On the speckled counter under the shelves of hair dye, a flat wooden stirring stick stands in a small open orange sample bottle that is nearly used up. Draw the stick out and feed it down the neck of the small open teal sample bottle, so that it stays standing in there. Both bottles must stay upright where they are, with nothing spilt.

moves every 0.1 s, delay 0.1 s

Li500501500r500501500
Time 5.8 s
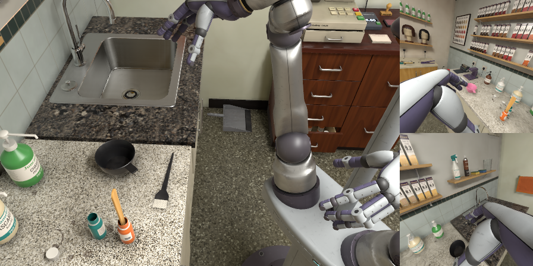C546 R488600416442574467450500587105t516488636i528615637m506616638r482616634 L562626341428565526543512589106t517512636i528385637m506384638r482384634

R499501499t500506501i499494501m500494500r501494500 L498501500t500494501i499506501m500506500r501506500
R498503497500498500500t500511501i499489501m500488500r501488500 L494503499500501498500t500489501i499511501m500512500r501512500
R494507494501496500500t500511501i499487500m500488500r501488500 L485508497500503496500t500488501i499513500m500512500r501512500
R491511491502494500500t500512500i499489500m500488500r501489500 L476513496501506494500t500488500i499511500m500512500r501512500
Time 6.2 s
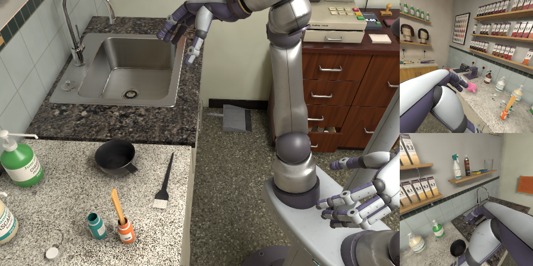C546 R487601415443575466448499585091t517498637i527604638m505606638r483606634 L559628341431567528545511588091t517502637i527396638m505395638r483394634

R487516486502492500500t500511500i499490500m500488500r501489500 L468519494501508493500t500489500i499510500m500512500r501512500
R485519483502490500500t500511500i499489500m500488500r501488500 L462523492501509492500t500493500i500501500m500506500r501506500
R482521481503488500500t500512500i499490500m500488500r501489500 L456527490502509492500t500490500i499507500m500503500r501506500
R481522480503488500500t500511500i499490500m500488500r501488500 L454528490502510493500t500499500i500501500m500502500r500502500
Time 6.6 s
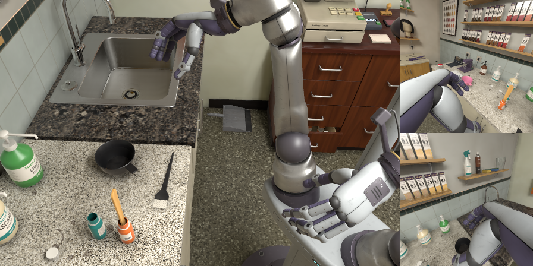C546 R481609407448576461436496576064t517511637i526591638m506591638r485592634 L543638338444574538558502582072t517491637i527403638m506404638r484404634

R482523479503488500500t500510500i499489500m500488500r501488500 L454529490502510494500t500497500i500504500m500504500r500503500
R482523479503487500500t500509500i499488500m500488500r501488500 L454530490502510495500t500495500i500503500m500503500r500502500
R482523480503487500500t500509500i499492500m500495500r500494500 L454530491501510496500t501480498i499511499m500506499
R482523480503487500500t500508500i499493500m500495500r500494500 L454530491501510497500t500499500i500501500m500501500
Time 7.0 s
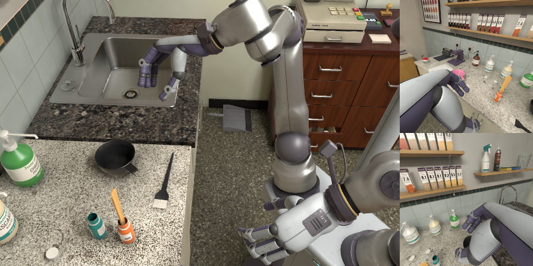C546 R473619398456578456423492563039t517523637i525578638m505578638r486578634 L524651334457577547570495572058t517483637i526410638m505408638r484407634

R482524479502488500500t500504499i500495499m500497499 L454530493501510498500t500505500i500499500
R483524479502488500500t501515496i499488497m500492498 L455530494501509498500
R483524479503487500500t500501500i500498500m500499500 L454531496501508499500
R483524480503487500500t501509498i500496499m500498499 L455531497501508500500t500502500
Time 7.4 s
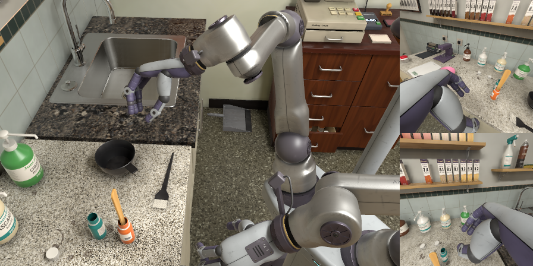C546 R467630389465580452412490547020t517534635i524569637m505572637r486575634 L505664332467577554579491561063t517488637i526409638m505408638r485408634

R483525480503488500500t499494502i500506501m500503501 L454532498501508501500
R484525479503488500500 L455531500501507502500
R485525479503488500500 L456531502500507502500
R485527480503488500500 L455531504500507502500
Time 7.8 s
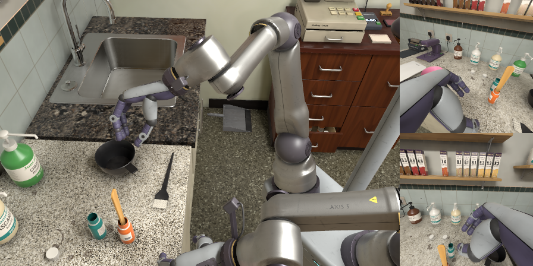C546 R460640380475583450405489529029t516529637i525574638m505575638r486575634 L485678333472576559586492551063t517488637i526409638m505408638r485408634

R487527481502488500500 L456532508501507503500
R488526481502488500500 L458532512501508504500
R490524483502489500500 L460531517501508504500
R493520486502491500500 L464529521502508504500
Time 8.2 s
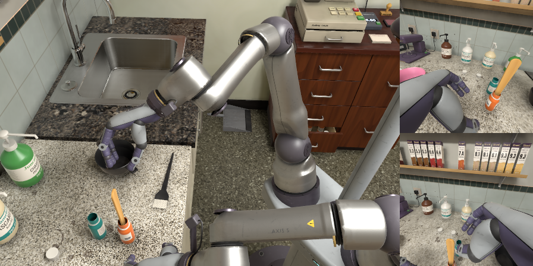C546 R455652371484585450401488512030t516528637i525575638m506575638r486575634 L467691338476574563591495540064t517488637i526409638m506408638r485408634

R496515491502494500500 L470525524502508505500
R497509494501496500500 L477520523502507504500
R499505497 L484513519502505503500
L491508513501504502500
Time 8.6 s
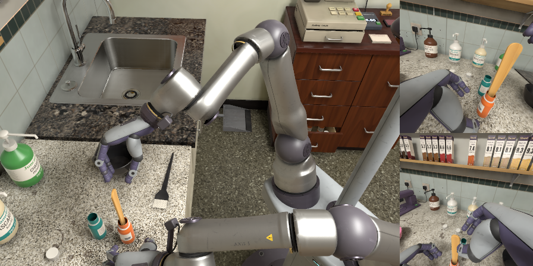C546 R454657368487586451401488505030t516528637i525575638m505575638r486575634 L457701347479571567595499531064t517488637i526409638m505408638r485408634

L496503506
L499501502
hold
hold
Rt500502500r500499500 L500500500m500501500
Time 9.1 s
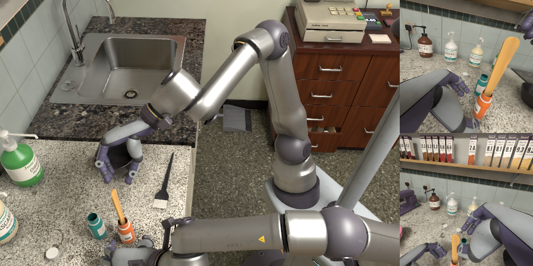C546 R454657368487586450401488505030t516528637i525575638m505575638r486575634 L456701349480571568596500529064t517488637i526409638m505408638r485408634

R498502498t500507500i500496500m500495500r501494500 L498501503t500495500i500505500m500505500r500505500
R497506497 L497503507
R496512494m500495500 L494505513m500505500r500505500
R496517491i500496500m500496500r500498500 L492507517t500501500i500501500m500501500r500504500
R495519490t500503499i500499500m500499500 L492509520t500493499i500505499m500503499
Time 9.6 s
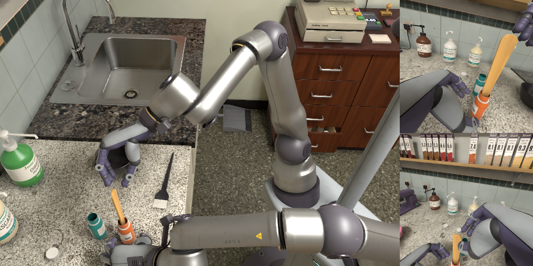C546 R453660366487586450401488505019t516535637i524571638m506570638r487569634 L454703353480571568596500529054t517484637i526413638m505414638r485413634

R496518490t501510497i500496499m500498499r500496500 L493508520t500499500i500503500m500503500
R497513492t500504500i500497500m500496500r500494500 L494506516t500496500i500505500m500505500r500505500
R499509495 L497503509t500496500i500504500m500504500r500505500
R500504498t500499502i500498501m500496501r501494500 L499501505i500505500m500505500r500505500
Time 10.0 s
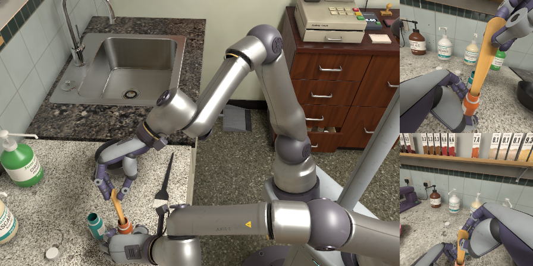C546 R451667362487586451401488505009t517541636i524567637m505566637r487565634 L451706361480571568596500529047t517481637i525418638m505417638r485417634

Rt500503500i500497500m500495500r501494500 Lt500496500i500505500m500505500r500505500
Rt500504500i500496500m500495500r501494500 Lt500496500i500504500m500505500r500506500
Rt500505500i500495500m500495500 L500500499i500505500m500505500r500505500
Rt500504500m500495500 Lt499496500i500505500m500505500r500506500
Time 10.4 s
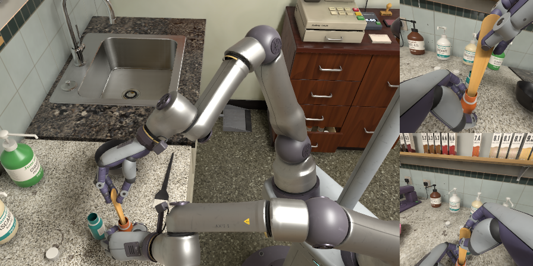C546 R451668362487586450401488505003t517542637i524563638m506561638r488558634 L451706361480571568596500529037t517476637i525423638m506423638r486424634

Rt500499500i500495500m500500499 Lt499501500i500505500m500499500r500505500
Rt501512496i500494498m500496498r500499500 Lt500498500i500501500m500501500r500504500
Rt503525489i499488495m500493496 Lt501485497i500506498m500505498
Rt504535483i499483492m500490495 Lt502473493i499513496m500509497r500501500
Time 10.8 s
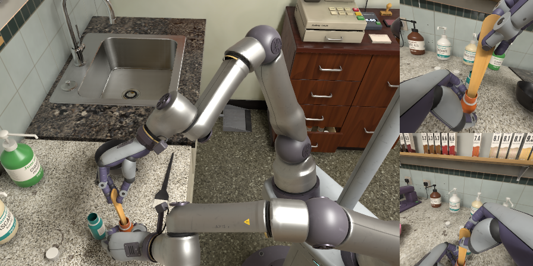C546 R451667362487586450401488505001t517543637i523561638m506559638r488556634 L451706361480571568596500529035t517476637i524426638m505424638r486429634

Ri499483492 Lt502476493
Ri499481491m500489494 Lt502476493i499514496m500509497r500502500
Rt503531485 Lt502477494m500510497
R500499500
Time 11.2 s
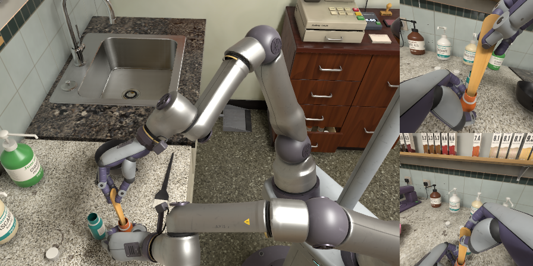C546 R451668362487586450401488505000t517545636i523561638m506559638r488556634 L451706361480571568596500529031t517472636i524427638m506424638r487431634

R500497500 L500502500
R500494500 L500503500
R499490500 Lt501476493i499515496
R500487501 Lt501473491i499516495m500511496
